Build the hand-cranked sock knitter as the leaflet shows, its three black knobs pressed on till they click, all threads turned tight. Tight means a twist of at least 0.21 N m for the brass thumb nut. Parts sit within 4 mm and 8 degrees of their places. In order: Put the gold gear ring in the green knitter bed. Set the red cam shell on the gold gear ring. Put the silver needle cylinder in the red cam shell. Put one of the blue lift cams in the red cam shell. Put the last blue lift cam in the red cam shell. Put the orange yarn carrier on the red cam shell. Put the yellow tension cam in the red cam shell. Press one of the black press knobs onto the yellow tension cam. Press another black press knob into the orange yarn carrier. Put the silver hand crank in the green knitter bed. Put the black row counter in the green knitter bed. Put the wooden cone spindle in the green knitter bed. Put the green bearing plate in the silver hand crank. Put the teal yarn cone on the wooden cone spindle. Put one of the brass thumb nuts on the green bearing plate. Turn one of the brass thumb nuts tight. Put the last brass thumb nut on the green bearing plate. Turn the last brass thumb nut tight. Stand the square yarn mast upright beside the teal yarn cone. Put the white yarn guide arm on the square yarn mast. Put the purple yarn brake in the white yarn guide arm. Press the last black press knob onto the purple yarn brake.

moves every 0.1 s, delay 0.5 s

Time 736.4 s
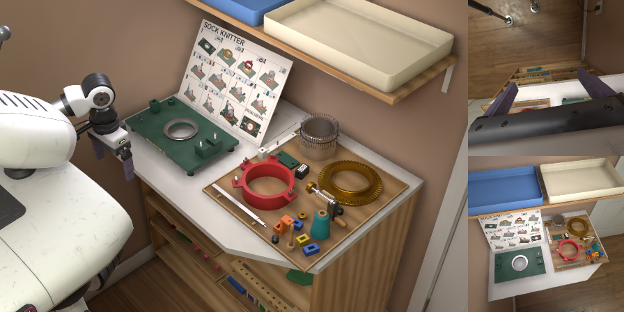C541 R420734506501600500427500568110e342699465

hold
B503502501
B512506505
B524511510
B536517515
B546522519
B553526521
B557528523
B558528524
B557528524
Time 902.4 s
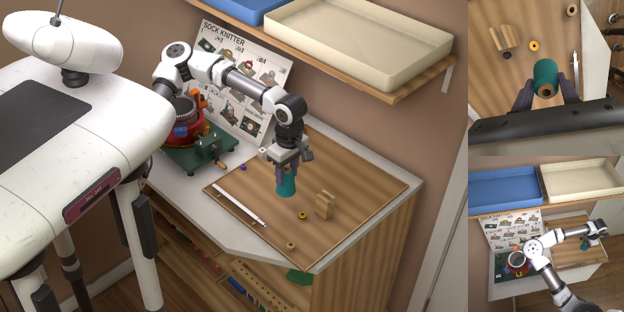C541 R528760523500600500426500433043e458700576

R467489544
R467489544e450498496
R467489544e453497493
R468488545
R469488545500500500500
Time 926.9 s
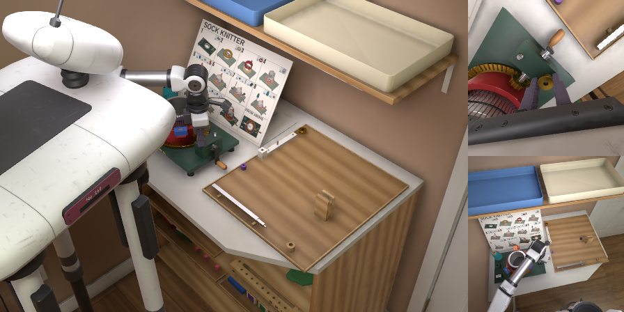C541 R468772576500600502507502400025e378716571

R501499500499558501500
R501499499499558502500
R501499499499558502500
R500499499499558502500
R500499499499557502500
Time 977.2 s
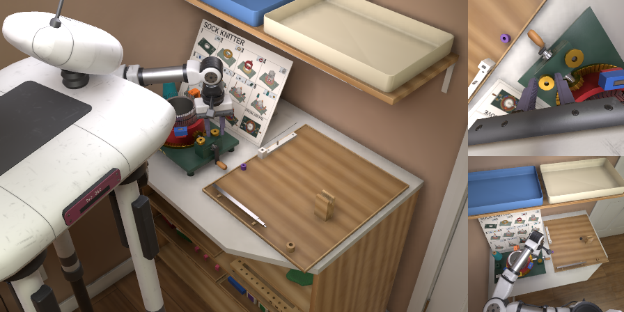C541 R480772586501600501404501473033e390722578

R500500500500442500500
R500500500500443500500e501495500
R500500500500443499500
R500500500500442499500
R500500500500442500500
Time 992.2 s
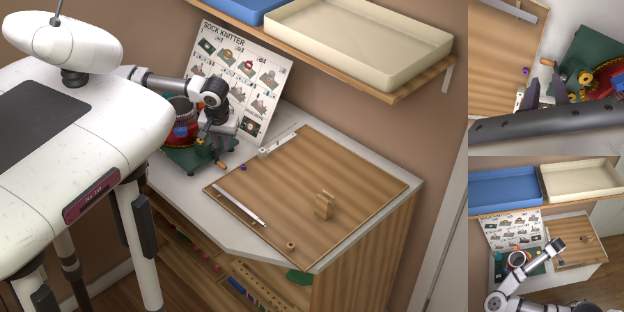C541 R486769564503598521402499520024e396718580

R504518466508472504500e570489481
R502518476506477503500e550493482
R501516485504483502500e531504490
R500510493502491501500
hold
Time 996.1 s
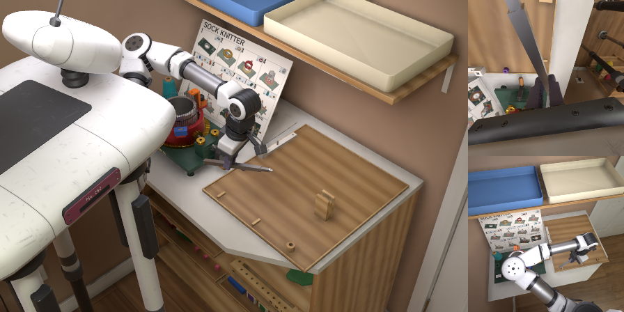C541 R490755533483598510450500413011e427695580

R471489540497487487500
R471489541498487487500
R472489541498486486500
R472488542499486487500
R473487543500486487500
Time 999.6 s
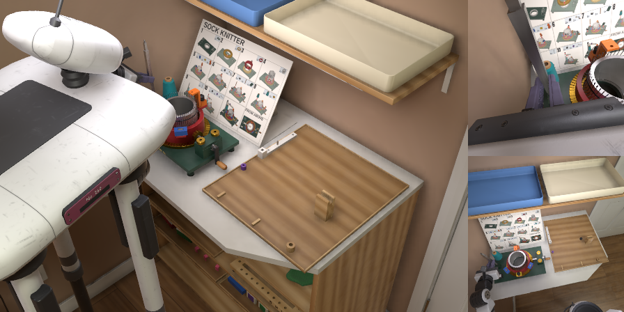C541 R426752635565549558567500426011e355770531

hold
hold
R499509500
R499518500
R499521500
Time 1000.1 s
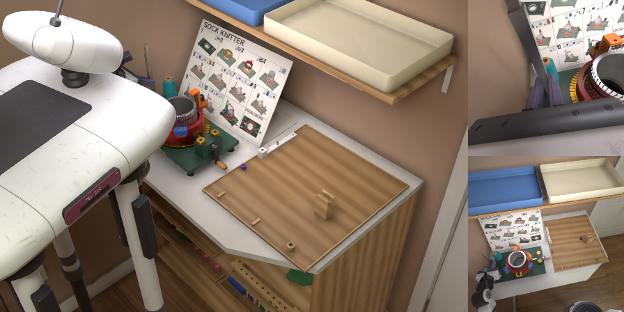C541 R426755635564549558567500426011e356772530

R500518499
R500513499
R499508500
R499503500
hold
hold
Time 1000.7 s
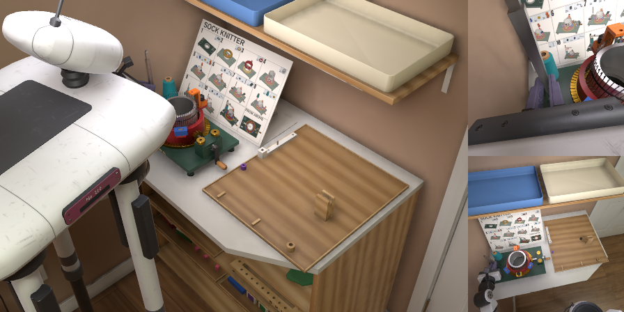C541 R426761635564549558567500426011e357776528

R499501500499500500510
R499501500499500500508
hold
hold
hold
hold
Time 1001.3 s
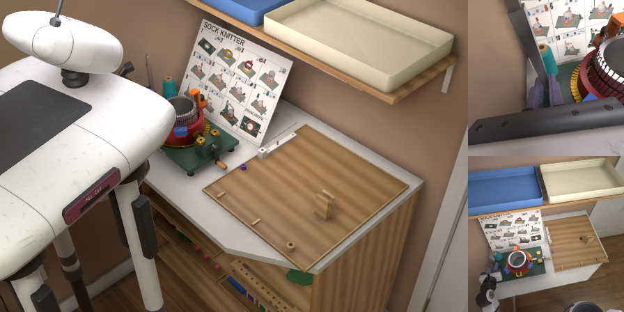C541 R426764635565549558567500426011e358778527

hold
hold
hold
hold
R492494493
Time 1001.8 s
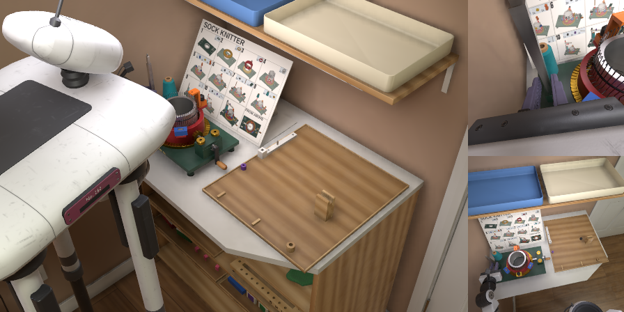C541 R425765635565549558567500426019e358778527

R485486487500499501513
R486474489498495503500
R494465496496491505500
R497456501494488506500
R497450502493486506500
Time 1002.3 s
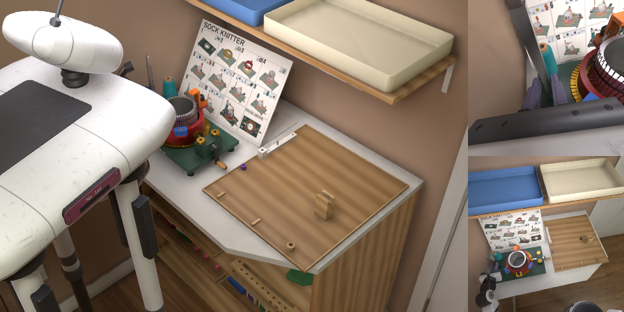C541 R426764635565550558567500426019e358778527

R497446501492484506500
R499447499492484506500
R509455494491484506500
R521467488491484505500
R533489483491485505500
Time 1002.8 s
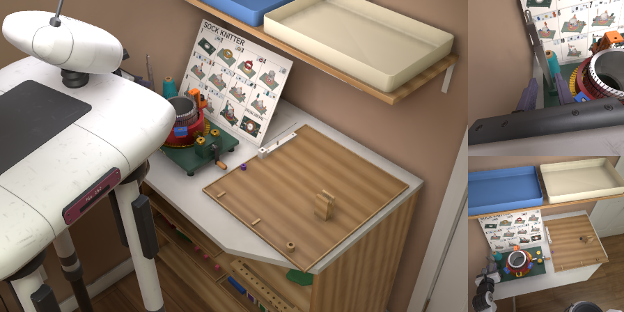C541 R421750632554556562575500434032e352766529

R540511479490485504500
R543525477490484503500
R542528477490484503500
R541528477490484503500
R541528477490485502500
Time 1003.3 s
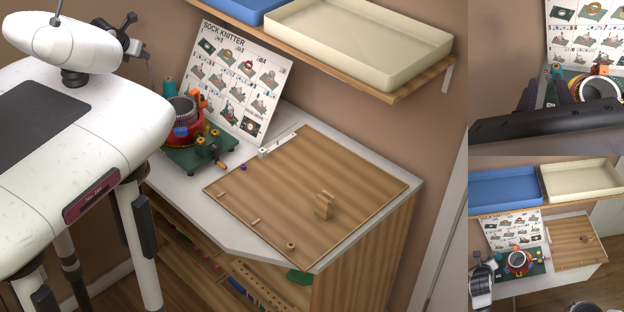C541 R424725630530571564591500458032e350733543

R542528476489485501500e537475528
R543528476489484500500e538465523
R542528476490484499500e542469521
R542528476489484499500e546487524
R543528476489485498500
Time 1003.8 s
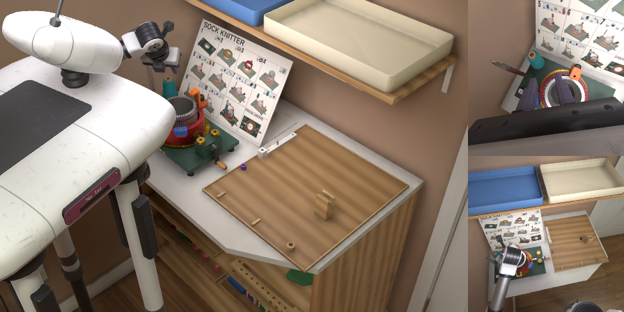C541 R446735619508583555599500485032e362719558

R544527476490485498500
R544527476490485498500e545495516
R544527476490484497500e545496513
R544526476490484496500
R545527476490485495500
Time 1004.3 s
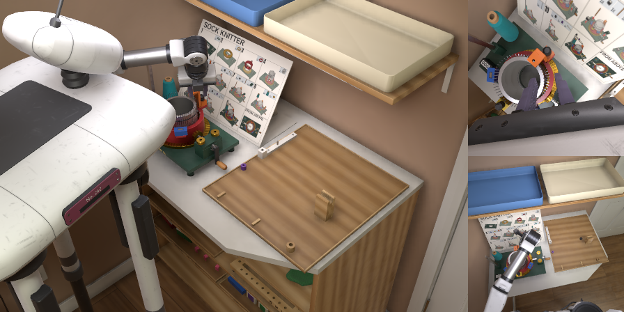C541 R469750607494592539599500514032e383707572

R545528477491485495500
R543528477491485495500
R537527480492487495500
R530525484494489495500
R521522489496491495500
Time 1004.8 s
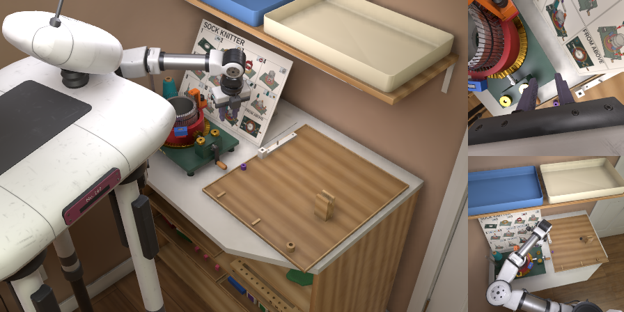C541 R492765594491598519591500541032e407708582

R512518494497493496500
R505511498
hold
hold
hold
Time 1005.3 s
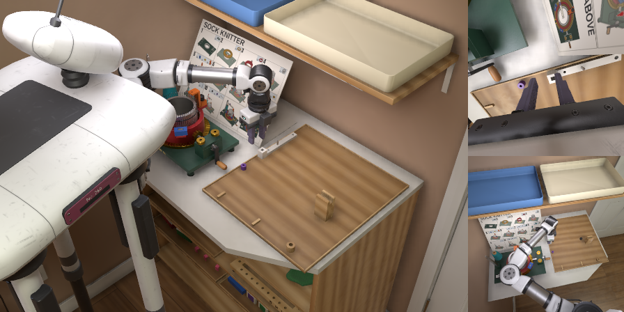C541 R513779584497600503578501562032e425719586

R500507501
R500515501499500500500
R500516501
R500511501
R501506500
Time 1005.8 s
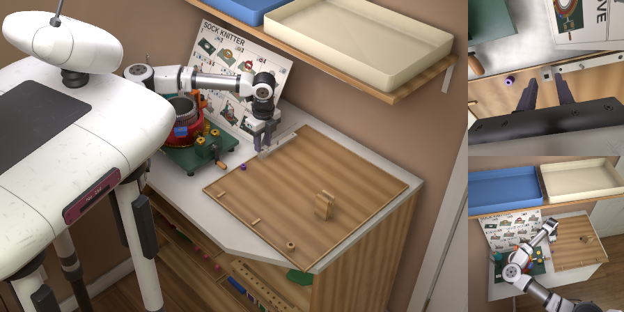C541 R517784583500600500574500567032e426723586

R501504500
hold
R500501500
R500500500500500500468
hold
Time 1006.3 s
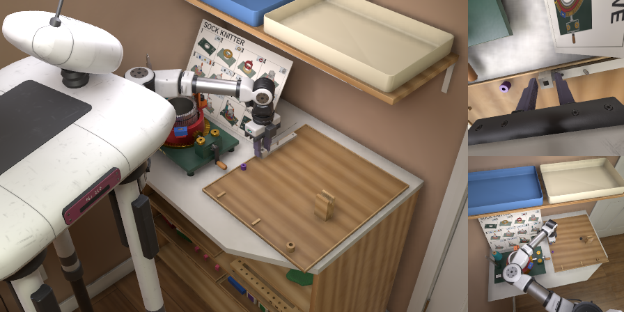C541 R517790583500600499574500567032e426726586

hold
hold
hold
hold
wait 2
R499494500500501500500
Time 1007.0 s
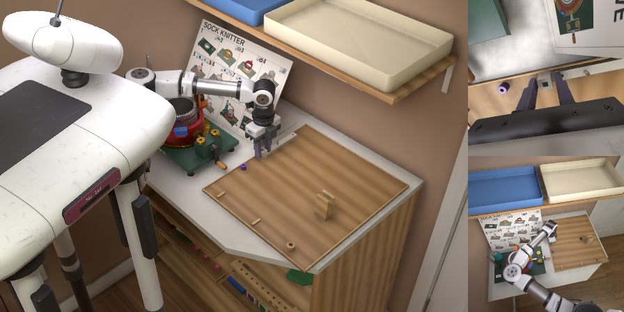C541 R517791583500600499574500567025e427726586

R499487499500503500500
R497481498500505500500
R493477497500507500500e492493500
R484472494500510500500
R476468491500513500500
R466468491501516500500
R459469491500517500500
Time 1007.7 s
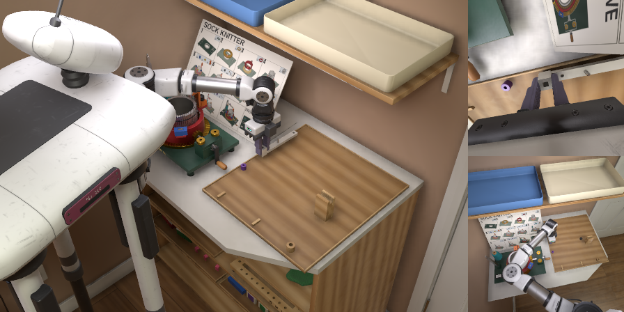C541 R517787583500600499576500565021e426725586

R455471495500517501500
R454473500499517501500
R453474506499517501500
R454474511500517500500
R456474516500517500500e457483480
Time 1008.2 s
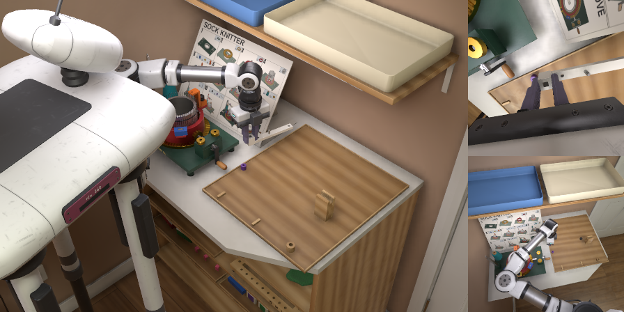C541 R505772579500600500589499546021e417718585

R457474519500517500500e461481478
R459473523500517500500e465477476
R461473526500518500500e470482478
R463474530500518500500e476482479
R465474531499517500500e481483481
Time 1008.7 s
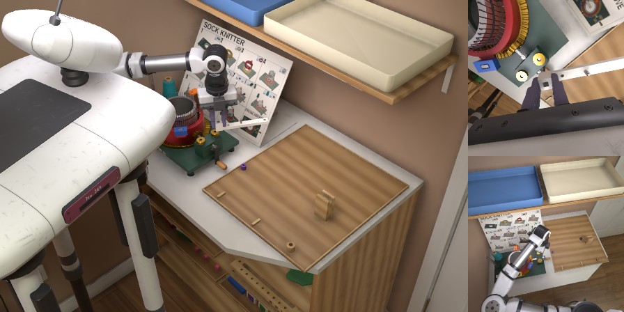C541 R481758580500600500599500516021e393713579

R466474533500517501500e486489486
R468473534500517500500e491494491
R469474536500517500500e495486490
R470474537500518500500e499484492
R472474537501518500500
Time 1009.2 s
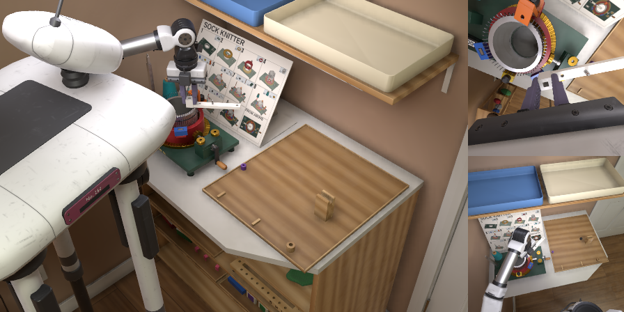C541 R459744593500600500599500485021e376703567

R473474537501517500500
R475476536501516500500
R477478535500515500500
R481482532500514500500
R483487529501512501500
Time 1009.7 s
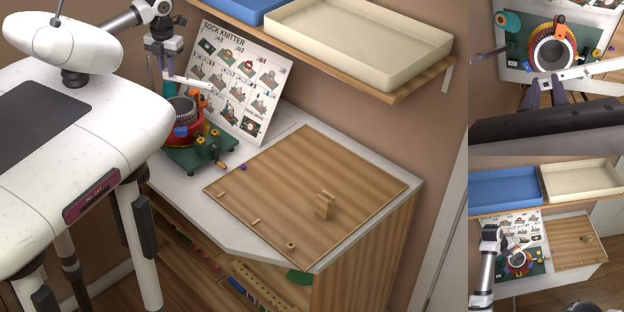C541 R442730611500600499589499455021e372697561

R486496523501510501500
R490504517500508500500e505498503
R495509510e500497498
R498510503e497497497
R500507500e497499497
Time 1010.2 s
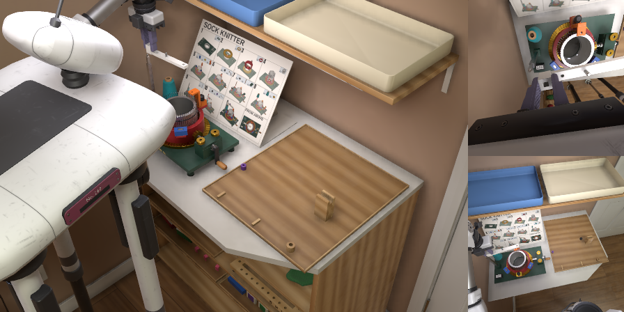C541 R429718629501600499574499432021e377695563

R500503500500501500500
R501500500
hold
hold
hold
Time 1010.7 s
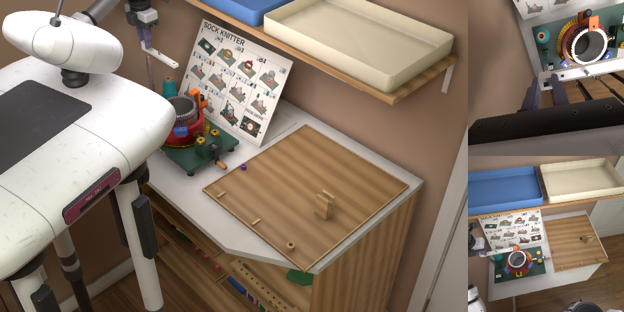C541 R425721635500600500567500426021e379693564

R499508500
R499515500500499501500
R500515500
R500509499
R500506499
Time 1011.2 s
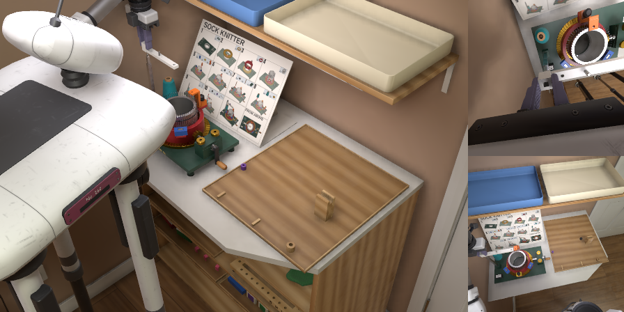C541 R425721635500600500567500425021e378693564

R500506500
hold
hold
hold
R500508500
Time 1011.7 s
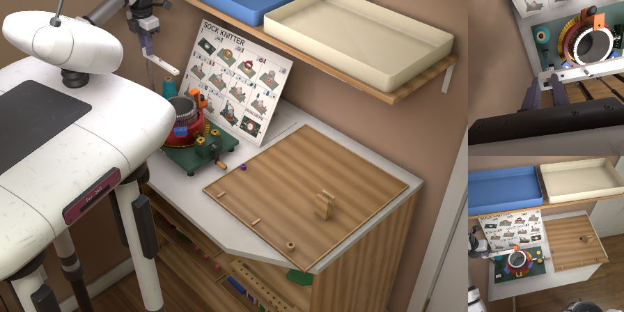C541 R425727635499600500567501426021e377695564

R500516500
R499515500
R500508500
R500503500
hold
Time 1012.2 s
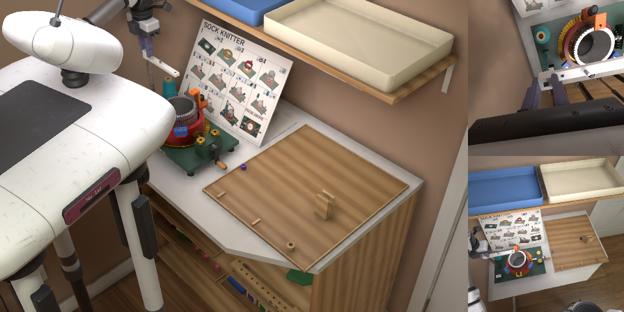C541 R425728635499600500567501426021e376696564

hold
hold
R500500500500500500510
R500500500500500500508
hold
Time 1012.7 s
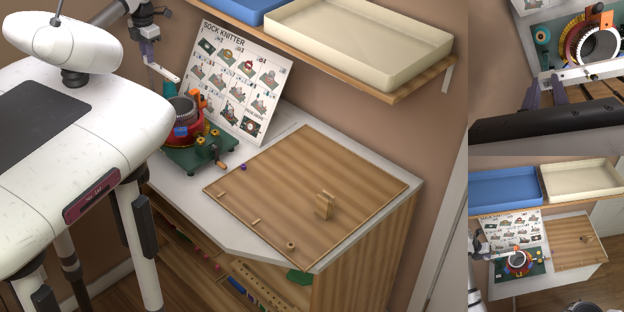C541 R425734635499600500567501426021e375699564

hold
hold
hold
hold
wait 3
R500496500
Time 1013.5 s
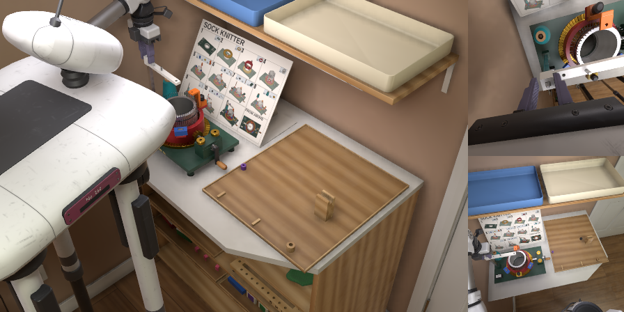C541 R425733635499600500567501426029e375699564

R500492500
R500489500
R500488500
R500487499500502500500
R500486498500504500500
R501484494500506500500
R502484487500508500500
R505493473500511500500
R508505461500514500500
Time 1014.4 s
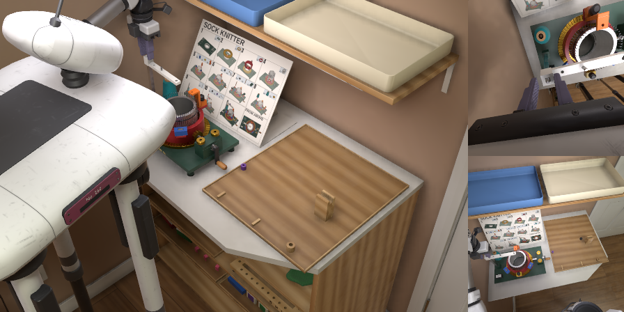C541 R425729635499600500567500426029e376697564

R510517454500517500500
R513524453500518500500
R516527454499518500500e481503484
R519529455499519499500e486500486
R521529456499519499500
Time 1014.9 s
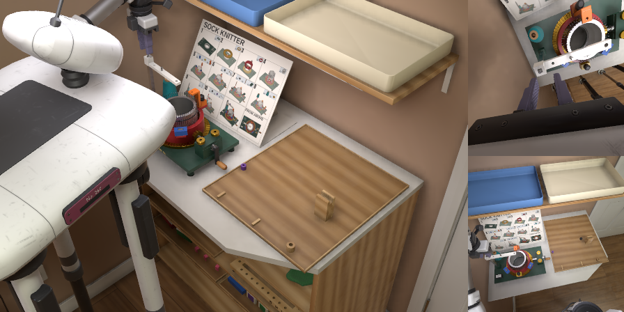C541 R426723629499600500557501418029e374694562

R524529458499518500500
R528528461499518500500
R531528463499518499500
R533528466499519499500
R535528468499519500500
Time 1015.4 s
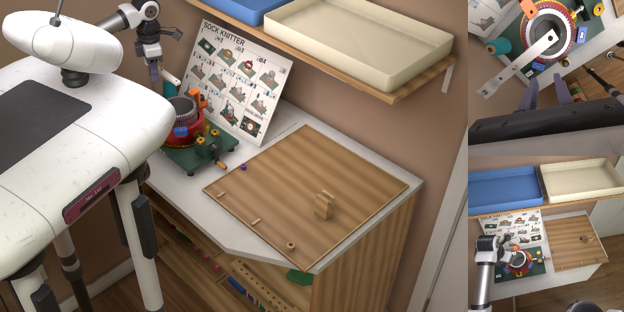C541 R435734605499600501528501404029e364697553

R538528472500518500500
R540528475500518500500
R542528478499518499500
R544528481499518499500
R545527484500518499500
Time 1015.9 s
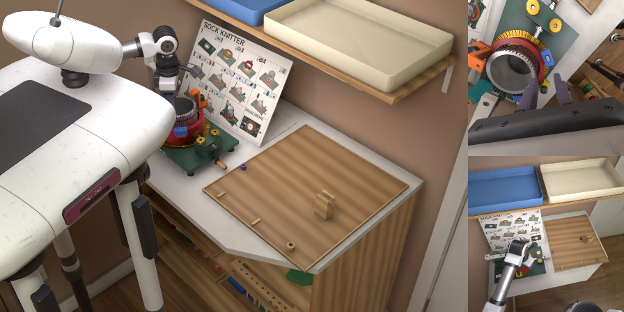C541 R450749585500600501495501400029e365703557

R546527487500519500500
R546528490500518500500
R545528493500517499500
R539527495500516499500
R531526497500514499500
